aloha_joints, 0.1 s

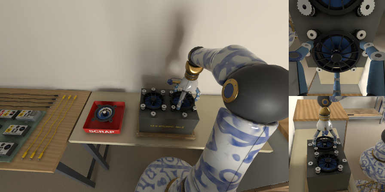R joints 15 14 13 101 -3 65 28, 483 -33 211, 0 0 -100, 87 -50 0, 123, tips 0 -72 147, 60 36 147, -57 33 147. Torso joints 486. Base. Camera 20 155 711, 69 4 -73, 5 -100 0
[0.269, 0.242, 0.223, 1.768, -0.056, 1.136, 0.491, 0.86, 0.000, -0.072, 0.147, 0.060, 0.036, 0.147, -0.057, 0.033, 0.147, 0.486, 0.000, 0.000, 0.000]

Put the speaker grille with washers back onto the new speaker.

[0.269, 0.243, 0.222, 1.775, -0.057, 1.127, 0.491, 0.76, 0.000, -0.053, 0.149, 0.036, 0.023, 0.149, -0.033, 0.019, 0.148, 0.486, 0.000, 0.000, 0.000]
